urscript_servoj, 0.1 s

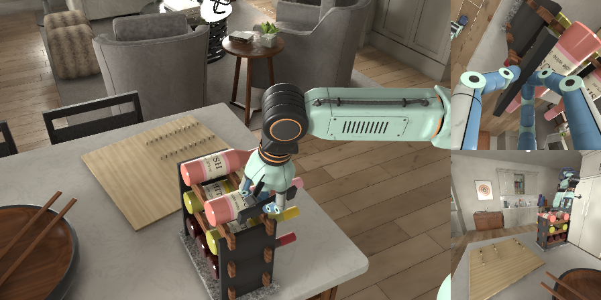R joints 28 27 60 -10 84 55, 498 -312 350, -1 -23 -97, 14 -97 22, 5, tips 0 -16 146, 5 6 143, -5 6 142. Torso joints 320. Base. Camera 824 226 954, -33 -73 -60, -91 42 -2
servoj([0.4880, 0.4647, 1.0469, -0.1717, 1.4682, 0.9591])
rq_move(246)
set_thumb([0.000, -0.016, 0.146])
set_index([0.005, 0.006, 0.143])
set_middle([-0.005, 0.006, 0.142])
set_torso([0.320])
set_base([0.000, 0.000, 0.0000])

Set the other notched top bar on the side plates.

servoj([0.4856, 0.5535, 0.8783, -0.1806, 1.5359, 1.0482])
rq_move(217)
set_thumb([0.000, 0.012, 0.129])
set_index([-0.019, -0.012, 0.120])
set_middle([0.019, -0.011, 0.120])
